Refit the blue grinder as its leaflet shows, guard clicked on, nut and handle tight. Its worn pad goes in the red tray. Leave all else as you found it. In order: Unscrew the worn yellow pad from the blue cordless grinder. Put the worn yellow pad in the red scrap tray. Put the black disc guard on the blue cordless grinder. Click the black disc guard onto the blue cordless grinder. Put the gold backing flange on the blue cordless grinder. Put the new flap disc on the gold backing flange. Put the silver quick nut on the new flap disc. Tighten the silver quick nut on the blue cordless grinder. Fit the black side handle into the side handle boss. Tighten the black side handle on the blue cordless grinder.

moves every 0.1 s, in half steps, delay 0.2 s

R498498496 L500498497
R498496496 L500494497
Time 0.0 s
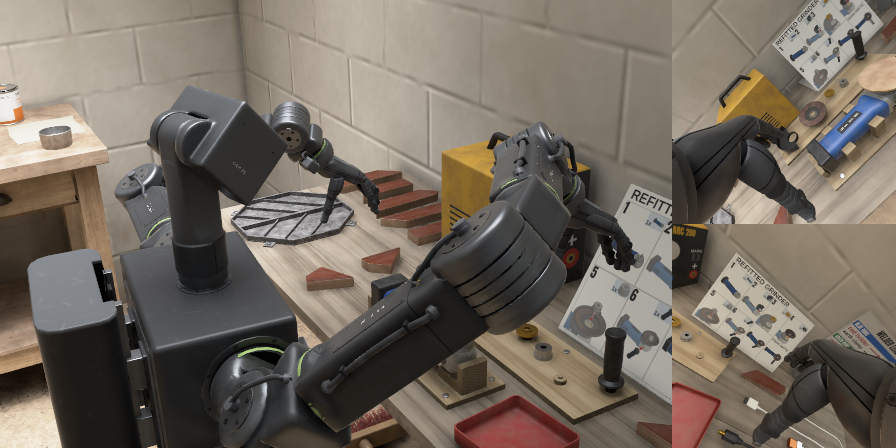C523 R578630507500600500593500537080t513490603i518589604m503590605r489590602l476588586e535586424 L500651609500600500407500463081t513510603i518411604m503410605r489410602l476412586e410638607

R500484497e502486501 L500484497e502484501
R500468497e502470501 L498468496e500468500
R500450497e500454503 L498450496e502452501
R498436496e499446502 L498434496e506444502
R498436496e499444502 L500434497e506444502
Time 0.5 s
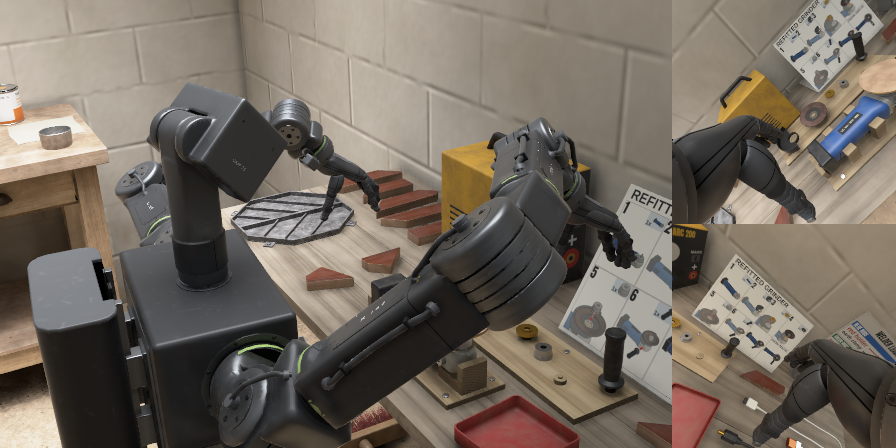C523 R578627507500600500593500537080t513490603i518589604m503590605r489590602l476588586e535582424 L500648609500600500407500463081t513510603i518411604m503410605r489410602l476412586e410634607

R497438498e500444503 L498436499e503444502
R500440497e502444501 L498440499e502444501
R500442497e502444501 L498442496e500442500
R500442497e502444501 L498442496e502442501
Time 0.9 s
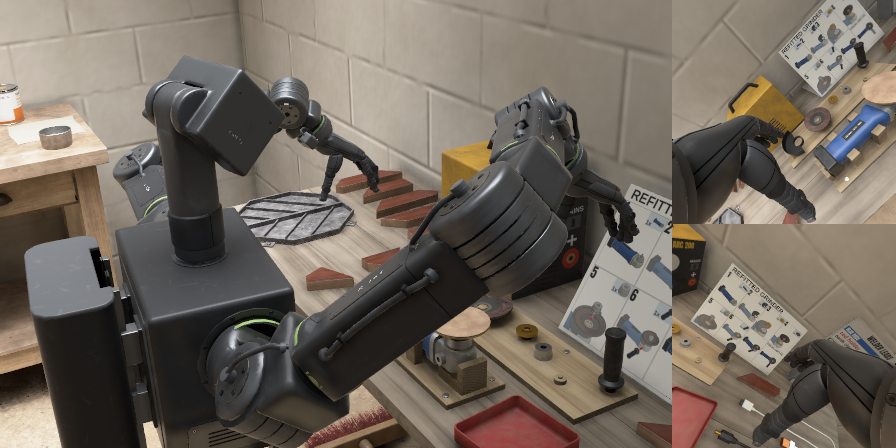C523 R578618507500600500593500537080t513490603i518589604m503590605r489590602l476588586e535575424 L500639609500600500407500463081t513510603i518411604m503410605r489410602l476412586e410627607

R498442496e502444501 L498442496e502442501
R498442496e502444501 L500442497e502442501
R498444496e502444501 L500442497e502442501
R498450496e502444501 L500448497e498444499
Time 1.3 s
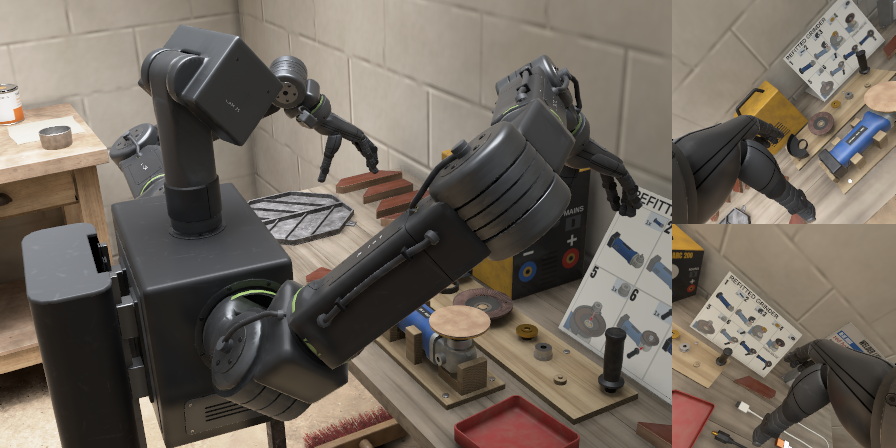C523 R578607507500600500593500537080t513490603i518589604m503590605r489590602l476588586e535564424 L500629609500600500407500463081t513510603i518411604m503410605r489410602l476412586e410616607

R500462497e502452501 L498460496e497452498
hold
hold
hold
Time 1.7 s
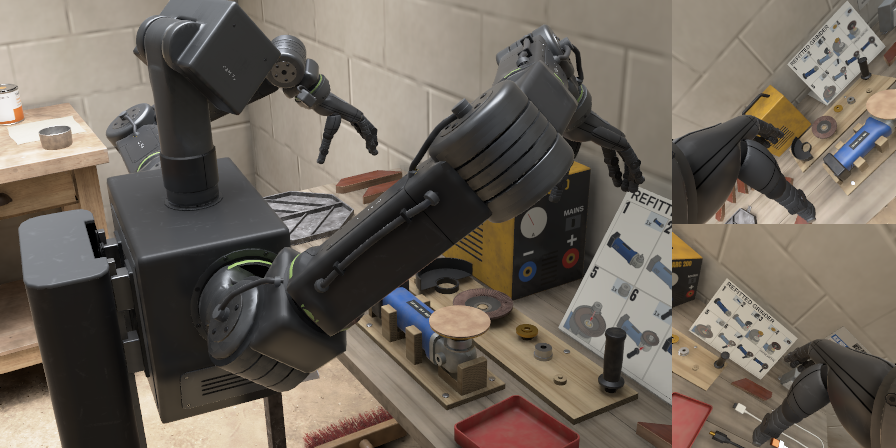C523 R578600507500600500593500537080t513490603i518589604m503590605r489590602l476588586e535556424 L500622609500600500407500463081t513510603i518411604m503410605r489410602l476412586e410608607

hold
hold
B501503501
B503512503
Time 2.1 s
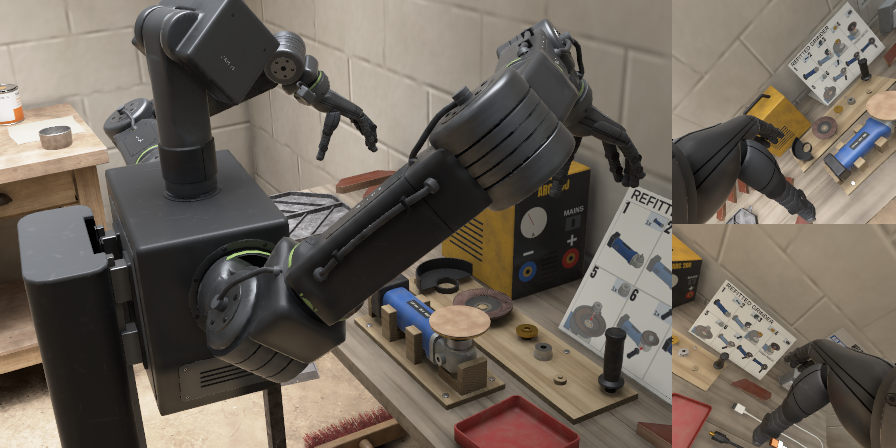C523 R578600507500600500593500537080t513490603i518589604m503590605r489590602l476588586e535555424 L500621609500600500407500463081t513510603i518411604m503410605r489410602l476412586e410607607

B506522505
B509533507
B511542509
B513549510
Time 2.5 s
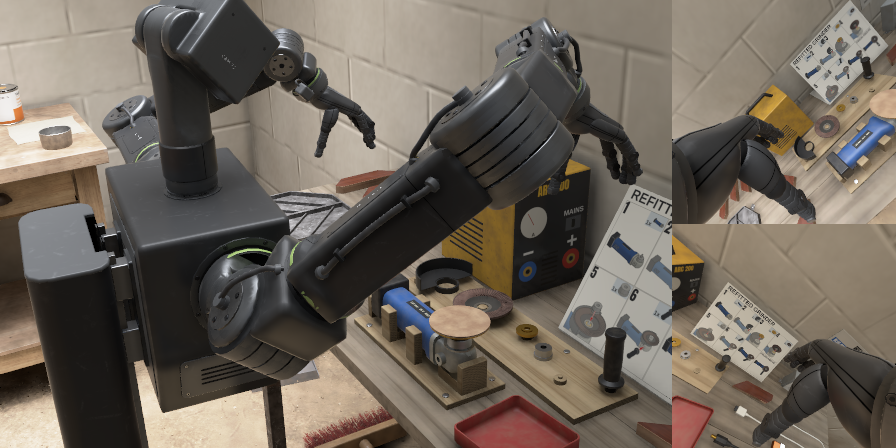C523 R578599513500600501593500538080t513490603i518589604m503590605r489590602l476588586e535555434 L498620615500600500407500462081t513510603i518411604m503410605r489410602l476412586e407607615

B514554512
L497498498 B515557513
B515558513
B515557512
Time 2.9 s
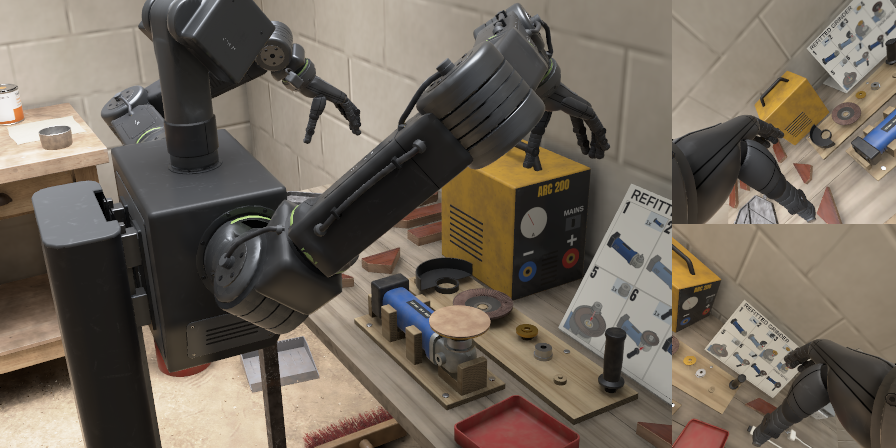C523 R573600541500600500591500541080t513490603i518589604m503590605r489590602l476588586e534555460 L491621640500600500409500459081t513510603i518411604m503410605r489410602l476412586e399607636

B514555512
B513550511
R497498493 B511543510
B509534508
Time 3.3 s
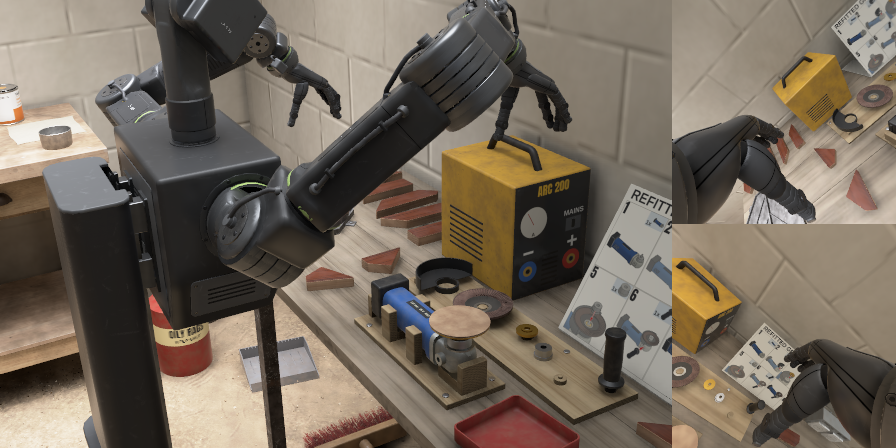C523 R568599571500600500590500544080t513490603i518589604m503590605r489590602l476588586e531555487 L482621667500600500410500456081t513510603i518411604m503410605r489410602l476412586e391607659

B506524505
B503514503
hold
hold
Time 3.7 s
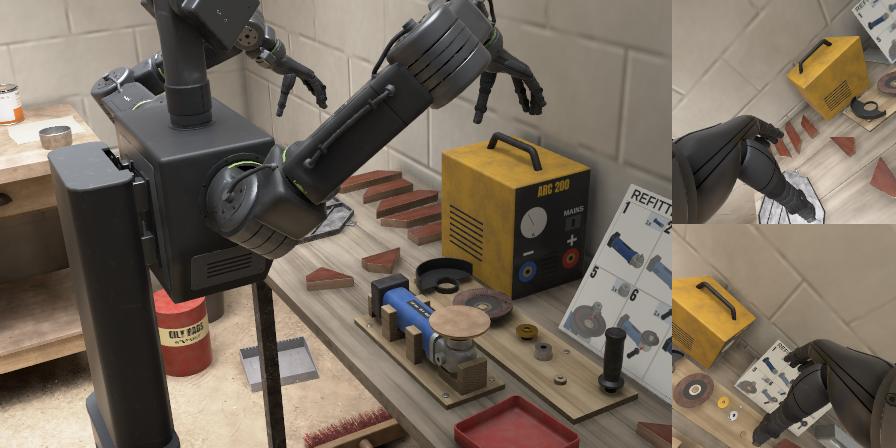C523 R564599587500600499589500546080t513490603i518589604m503590605r489590602l476588586e529555499 L476621681500600499411500454081t513510603i518411604m503410605r489410602l476412586e386607669

hold
hold
hold
hold
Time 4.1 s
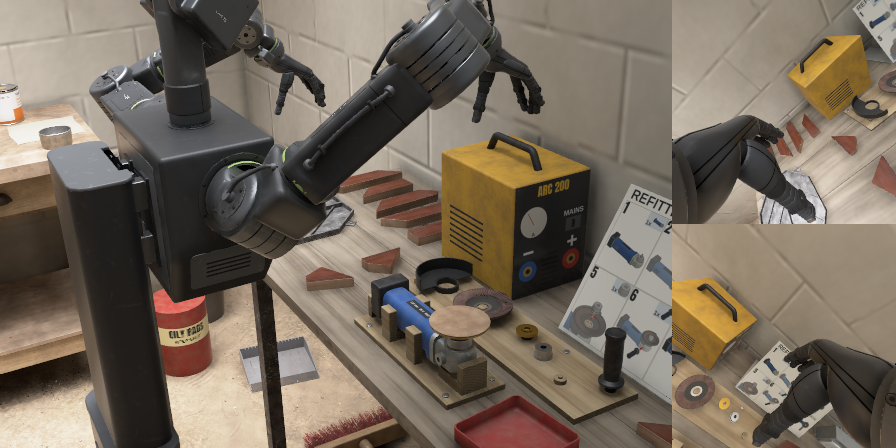C523 R564599586500600500589500546080t513490603i518589604m503590605r489590602l476588586e529555500 L476621680500600500411500454081t513510603i518411604m503410605r489410602l476412586e386607669

hold
hold
hold
hold
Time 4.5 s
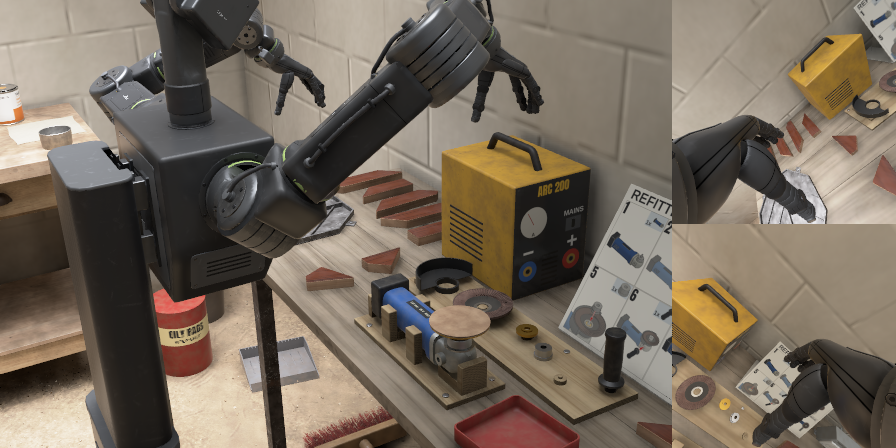C523 R564599587500600500589500546080t513490603i518589604m503590605r489590602l476588586e529555500 L476621681500600500411500454081t513510603i518411604m503410605r489410602l476412586e386607669

hold
hold
Rt500499500i500501500
Rt500495498i500506497m500503498r500501499
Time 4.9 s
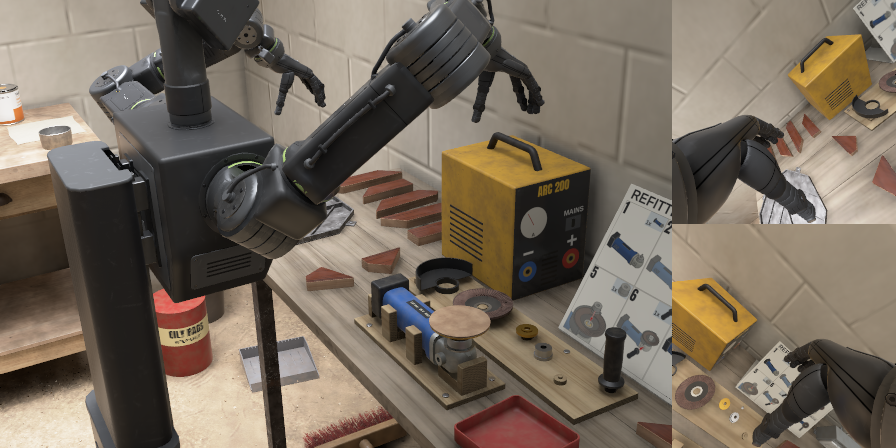C523 R564599587500600500589500546080t513490603i518589604m503590605r489590602l476588586e529555500 L476621681500600500411500454081t513510603i518411604m503410605r489410602l476412586e386607669

Rt499488493i500514492m500510494r500507496l500503498
Rt500483489i500518488m500516490r500512493l499508494
Rt498485488i500517487m500514490r500514491l498514487
Rm500511491r500513490l499512489
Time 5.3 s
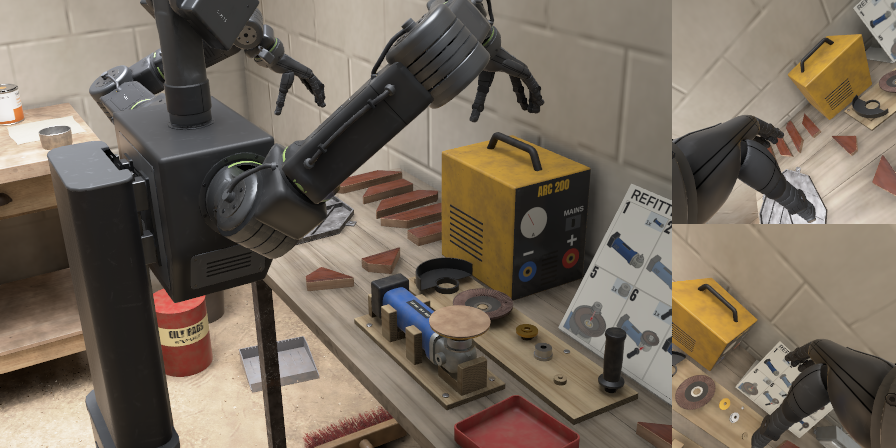C523 R564599587500600500589500546080t512481599i518597601m503596601r489594600l476589585e529555500 L476621681500600500411500454081t513510603i518411604m503410605r489410602l476412586e386607669

Rr500509493l498511489
Rt502498499r500506495
hold
Rr500501499
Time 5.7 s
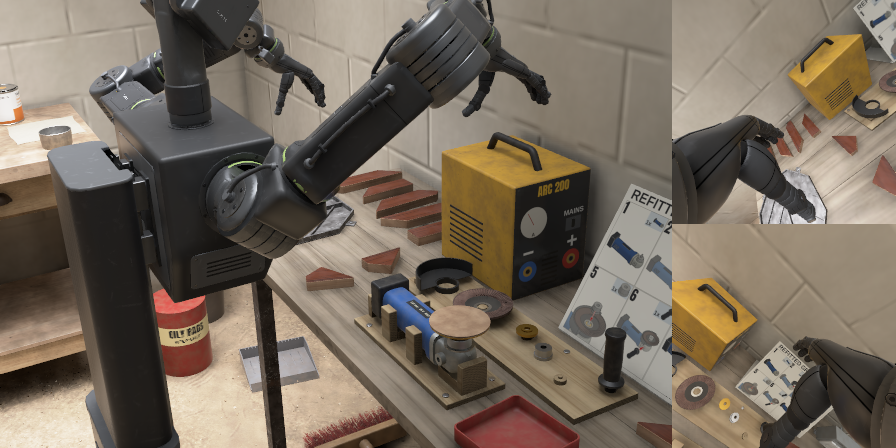C523 R564599587500600500589500546080t510469589i518610590m503610591r489609589l475603573e529555500 L476621681500600500411500454081t513510603i518411604m503410605r489410602l476412586e386607669

Rt500500499 L500500497
L501502498
L503506500500500497500
L506510502498500496500
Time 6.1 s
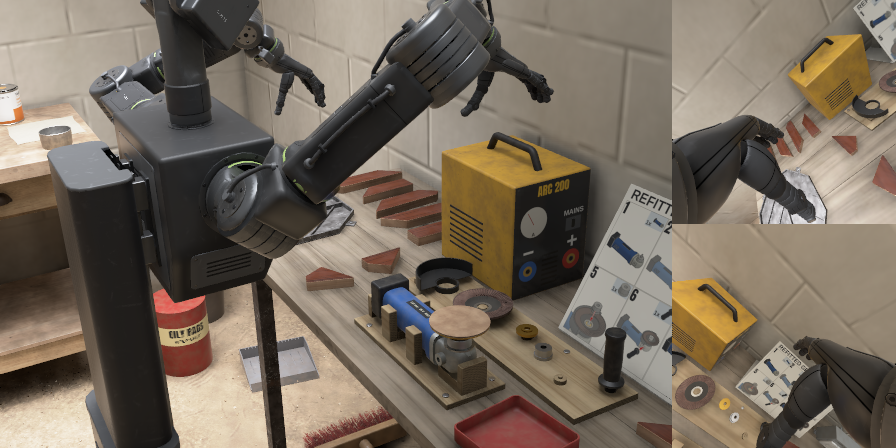C523 R564599587500600500589500546080t512469589i518610590m503610591r489611587l474605571e529555500 L476621681500600500411500454081t513510603i518411604m503410605r489410602l476412586e386607669

Re500500500 L507514505497502493500e500514500
L511518505496502492500e498518499
Rl500501499 L513522506496502492500e503520500
L517528504494502491500e503520500
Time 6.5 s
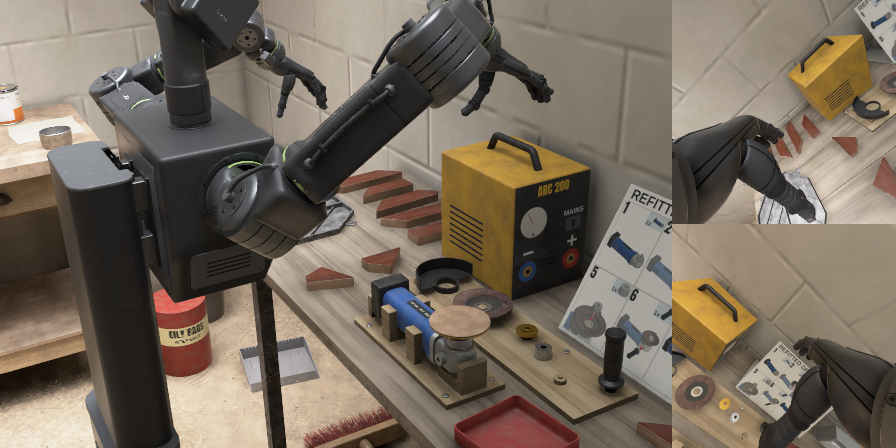C523 R564599587500600500589500546080t512469589i518610590m503610591r489611587l474605571e529555500 L477623682502600499411501454081t513510603i518411604m503410605r489410602l476412586e386609669

L521534505495504489500e501526498
L525538503494504488500e503530500
L530540502493506485500e507534500
L537544496492508484500e509538501
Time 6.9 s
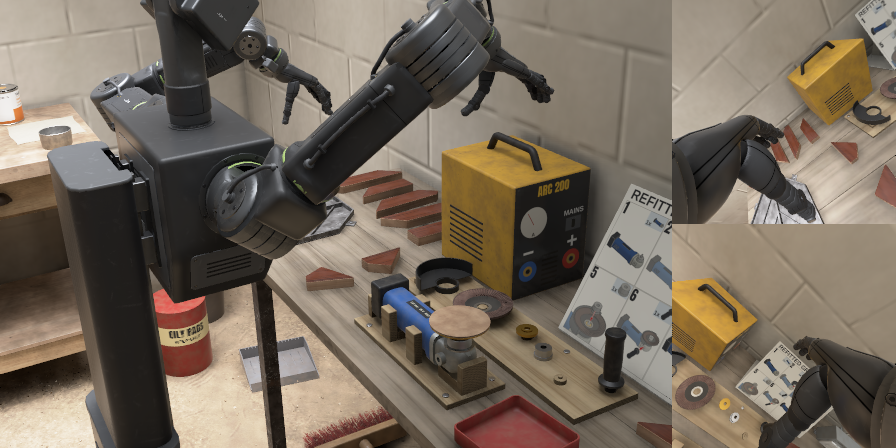C523 R564599587500600500589500546080t512469589i518610590m503610591r489611587l474605570e529555500 L480628683507600495410504456081t513510603i518411604m503410605r489410602l476412586e386613669

L542548493493508483500e513536502
L549550486493510483500e519540504
L557552479493512483500e525540506
L564552472494516481500e531542507
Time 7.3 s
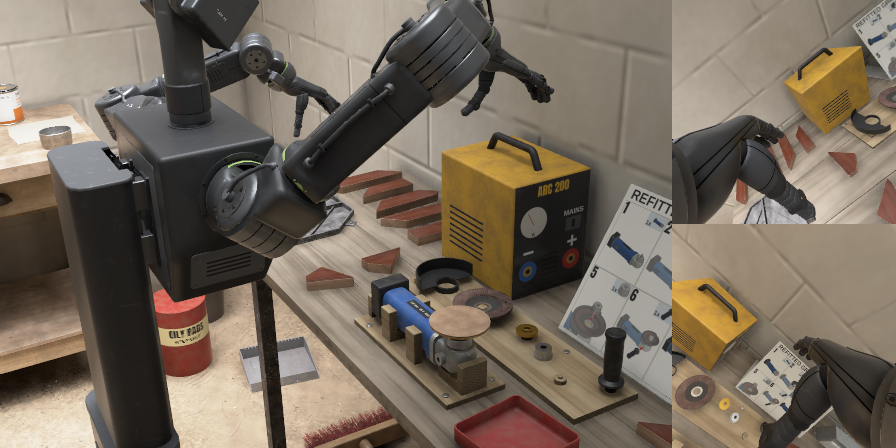C523 R564599587500600500589500546080t512469589i518610590m503610591r489611587l474605570e529555500 L486635683515598491409510459081t513510603i518411604m503410605r489410602l476412586e388618669

L570552463494518481500e538540509
L575550455495520479500e542538510
L578546448497522480500e551536511
L581544440499524480500e555532512
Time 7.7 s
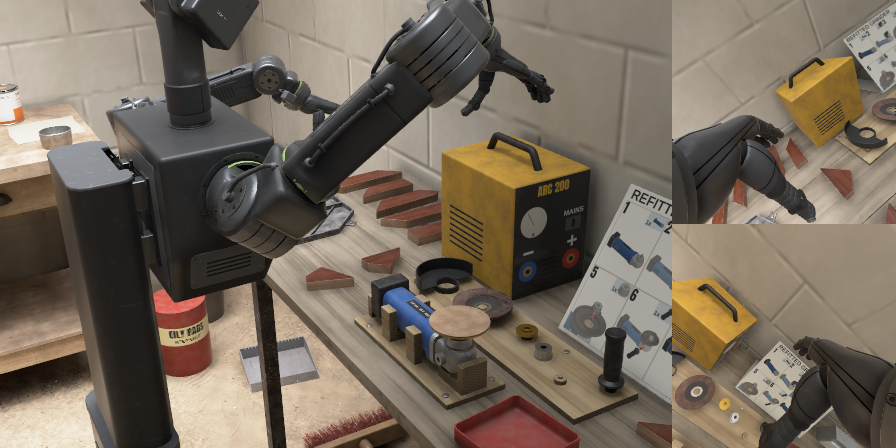C523 R564599587500600500589500546080t512469589i518610590m503610591r489611587l474605570e529555500 L497644679523596485407517466081t513510603i518411604m503410605r489410602l476412586e393624671

L583540431501526481500e560528513
L582536425504528481500e561518514
L578534420505530482500e563508515
L574532420507530483500e565500516
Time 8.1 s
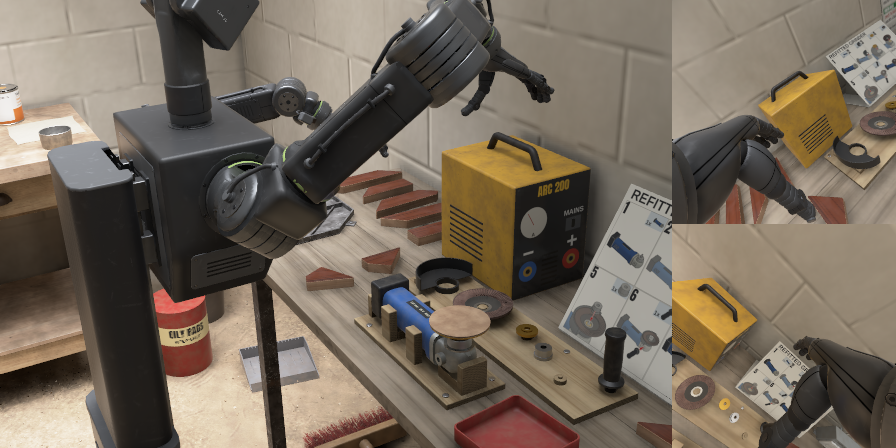C523 R564599587500600500589500546080t512469589i518610590m503610591r489611587l474605570e529555500 L510651670530593481406526479081t513510603i518411604m503410605r489410602l476412586e402629673

L565528421510530485500e565492516
L558526424512530486500e563486515
L549526430515528489500e561480514
L542526437517528490500e557474513
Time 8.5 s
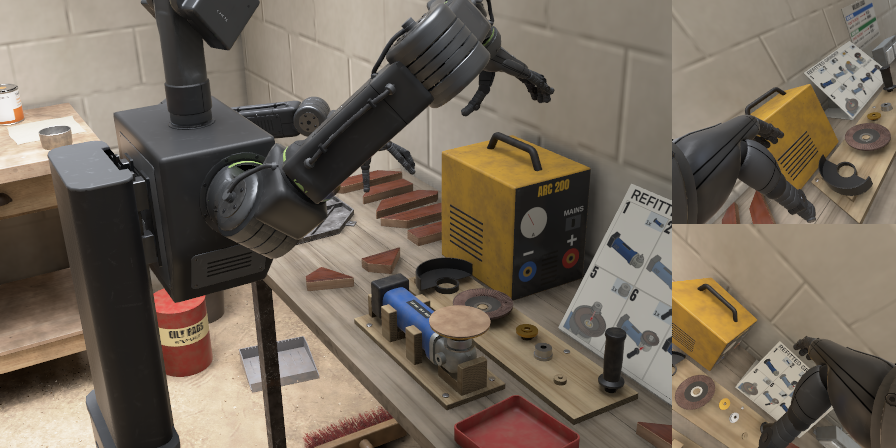C523 R564599587500600500589500546080t512469589i518610590m503610591r489611587l474605570e529555500 L522657658535592480406534496081t513510603i518411604m503410605r489410602l476412586e413628675

L535524444519526491500e552468512
L526522452517526493500e548462512
L518522464519522494500e542460510
L512522472518520495500e539462508
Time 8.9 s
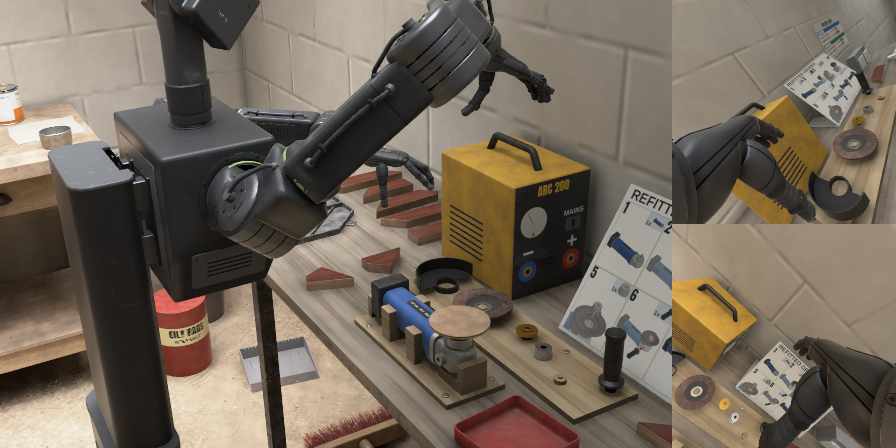C523 R564599587500600500589500546080t512469589i518610590m503610591r489611587l474605570e529555500 L530661648537591483409539513081t513510603i518411604m503410605r489410602l476412586e421624677

L507520480518518495500e533462506
L504518488517516497500e528464505
L500516493517514497500e524462504
L500514497516512499500e519466504
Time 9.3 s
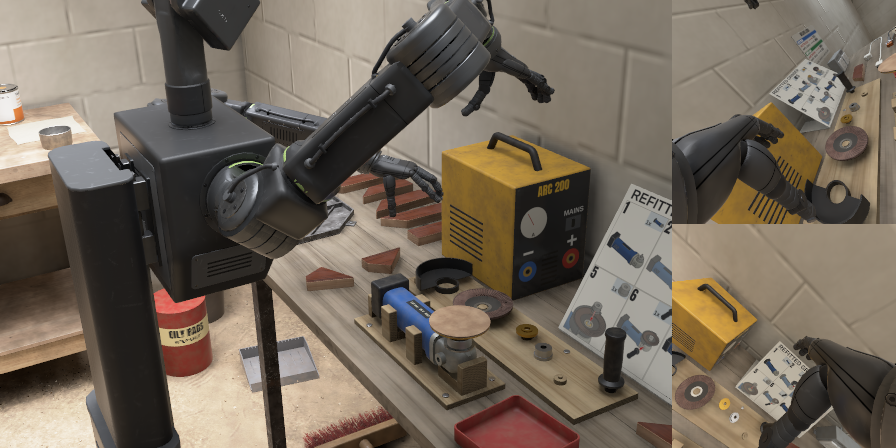C523 R564599587500600500589500546080t512469589i518610590m503610591r489611587l474605570e529555500 L532665644538592488412540527081t513510603i518411604m503410605r489410602l476412586e426618678

L497512500513510499500e516474502
L496508502510506500500e512480501
L496506502508504499500e509480501
L497504500507504500500
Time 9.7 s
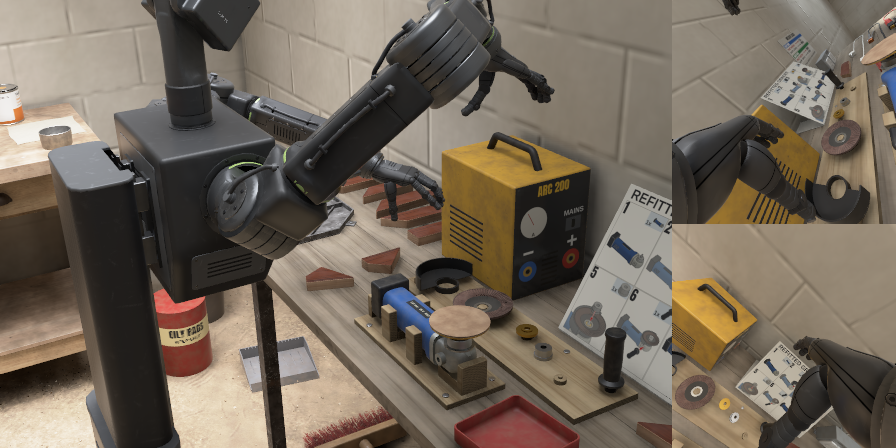C523 R564599587500600500589500546080t512469589i518610590m503610591r489611587l474605570e529555500 L532667644538592493415538536081t513510603i518411604m503410605r489410602l476412586e429613679

L498502499504502501500
hold
hold
hold
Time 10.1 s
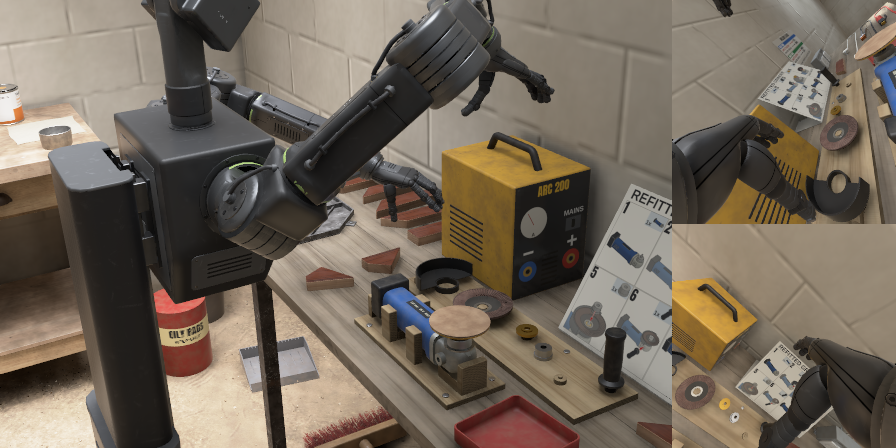C523 R564599587500600500589500546080t512469589i518610590m503610591r489611587l474605570e529555500 L532668645538592495416537539081t513510603i518411604m503410605r489410602l476412586e429611679

hold
hold
L496496495
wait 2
L498498496
hold
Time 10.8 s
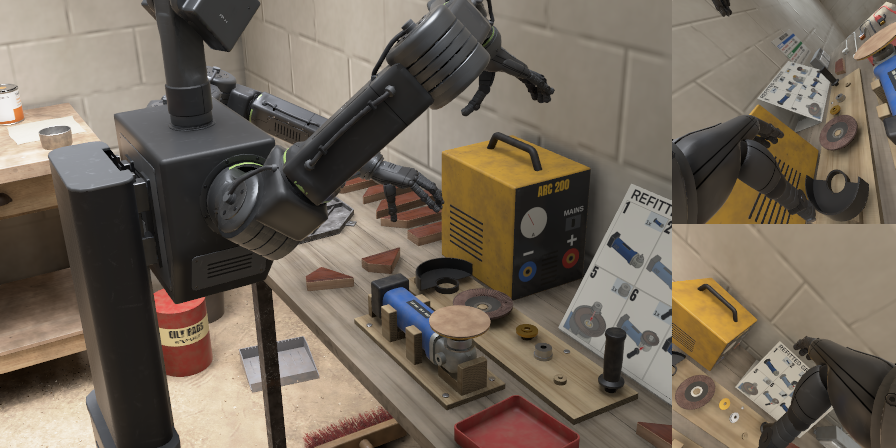C523 R564599587500600500589500546080t512469589i518610590m503610591r489611587l474605570e529555500 L532668645538592495415537539081t513510603i518411604m503410605r489410602l476412586e429611679

hold
R492520487500510500500t500501501i500499501m500499501r500499501l501499502
R485542480500522500500t500504504i500495504m500495504r500495504l502496505
R476568468500534500500t500504504i500495504r500495504
R470582462500542500500t500504504i500495504m500496504r500495504l501496504
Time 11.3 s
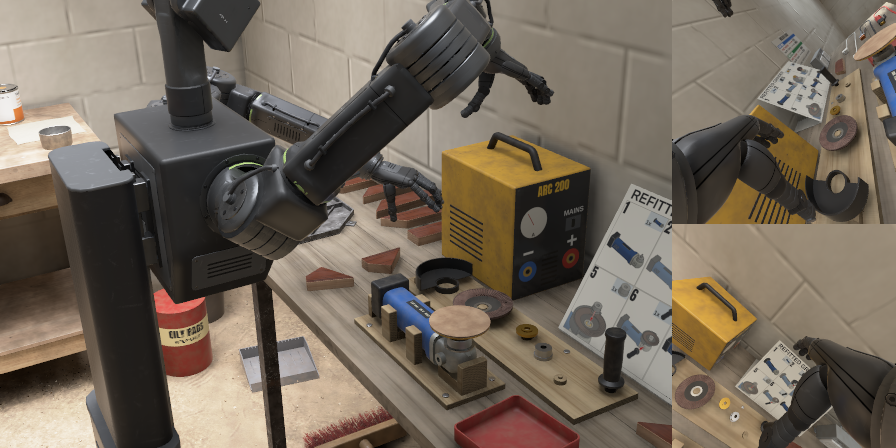C523 R563602586500600500591500542080t512470590i518609591m503609592r489609589l475604572e529555500 L532668644538592495415537539081t513510603i518411604m503410605r489410602l476412586e429611679

R469592457500548500500i500496503m500496503r500496503l501497503e498492510
R468598455500552500500
R466600454500552500500t500502501
R466602454500552500500m501500500
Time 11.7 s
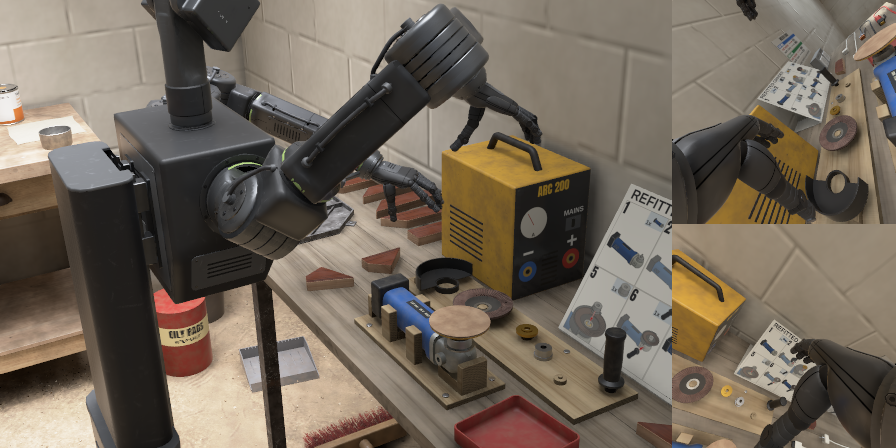C523 R559616580500600500598500518080t512474594i518603595m503603596r489604593l476599576e528554501 L532667644538592495415537539081t513510603i518411604m503410605r489410602l476412586e429611679

R466600454500552500500t500508504i500495503m500497501e510506541
R466600454500552500500t500501501i500501500m500501500e504500554
R466600454500552500500t500506503i500496502m500498501e498496565
R466600454500552500500t500497499i500502499m500501500e503506568
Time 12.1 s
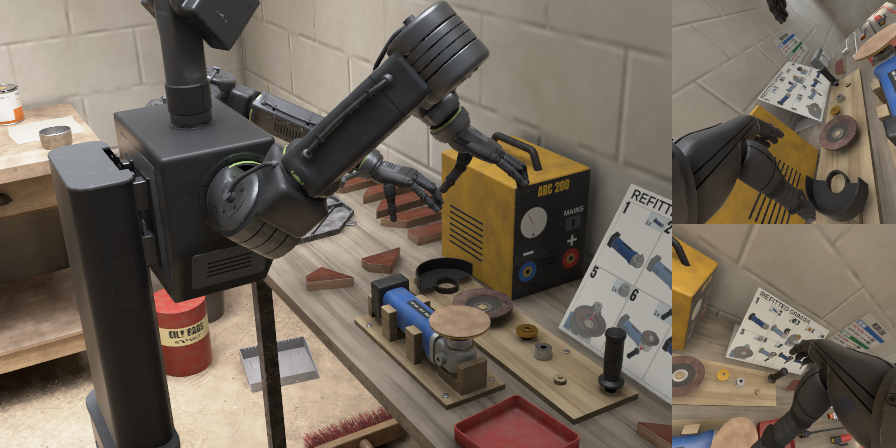C523 R553633573500600500599500489080t512479597i518600597m503602597r489603594l476599577e530555506 L532668644538592495415537539081t513510603i518411604m503410605r489410602l476412586e429611679

R466600454498552499500e512520567
R466600454498552499500e521534564
R470596459500550500500e526544560
R474590464500546500500e527548556
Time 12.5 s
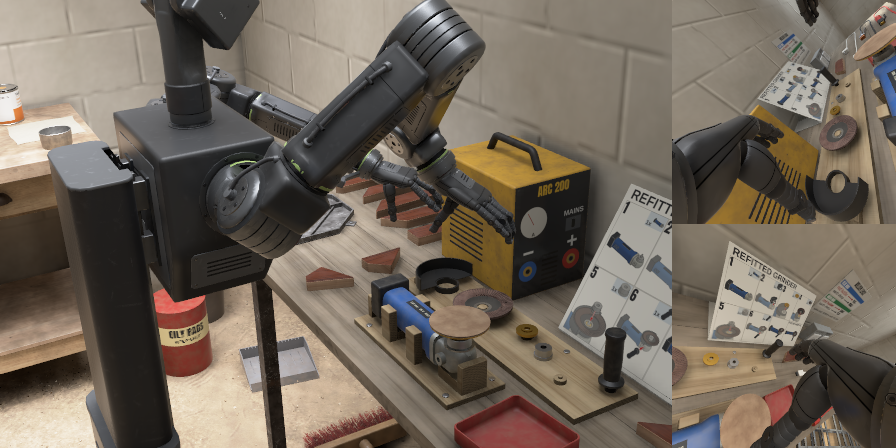C523 R548649566500600500592500462080t512477596i518602596m504602597r489603594l476599577e531557517 L532668644538592495415537539081t513510603i518411604m503410605r489410602l476412586e429611679

R481574472500538500500
R488558482500528500500
R494538491500518500500
R496522495500510500500
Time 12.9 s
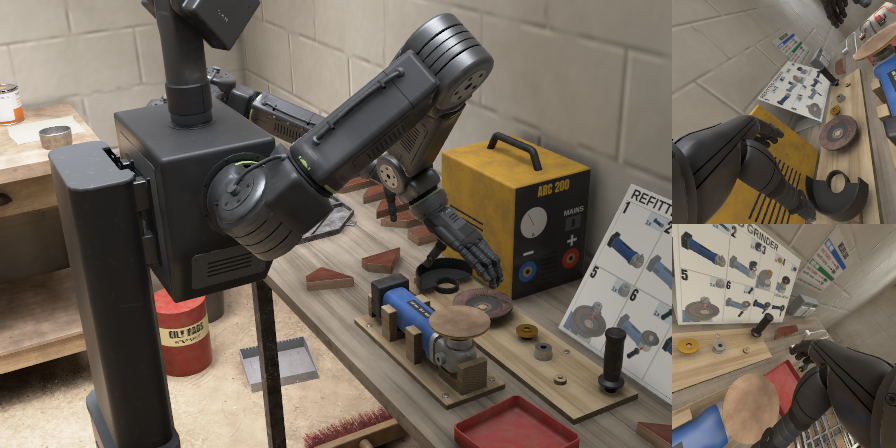C523 R545662561500600500581500442080t512476596i518602596m504602597r489603594l476599577e535564524 L532668644538592495415537539081t513510603i518411604m503410605r489410602l476412586e429611679

hold
R498502496500502500500
R500500497
hold
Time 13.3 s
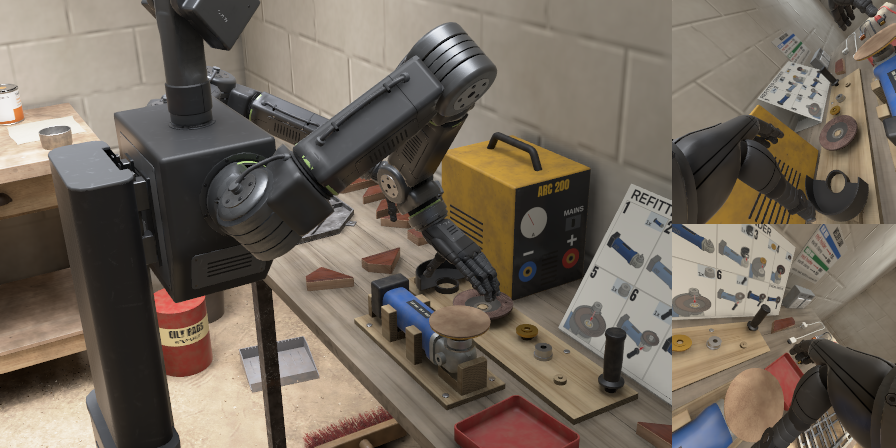C523 R545665561500600500578500438080t512476596i518602596m504602597r489603594l476599577e535566526 L532668644538592495415537539081t513510603i518411604m503410605r489410602l476412586e429611679

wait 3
R498498496
hold
hold
R498498496
hold
hold
R498526496
R498554496
